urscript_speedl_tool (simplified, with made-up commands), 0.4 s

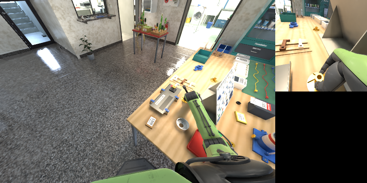R 421 624 482, -10 90 43, 98 0 22, 9, tips 15 29 124, 15 62 125, 6 44 71, -10 40 62. Base. Head -8 48. Camera 653, 0 74 67, 100 0 0

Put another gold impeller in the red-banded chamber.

speedl(in_tool([0.008, 0.001, -0.016, -0.01, 0.00, 0.02]), a=5)
rq_move(255)
set_thumb([0.000, 0.000, 0.000])
set_index([0.000, -0.003, 0.000])
set_middle([0.000, 0.000, -0.008])
set_ring([0.000, 0.001, -0.008])
set_base([0.000, 0.000, 0.000])
set_head([0.00, 0.00])
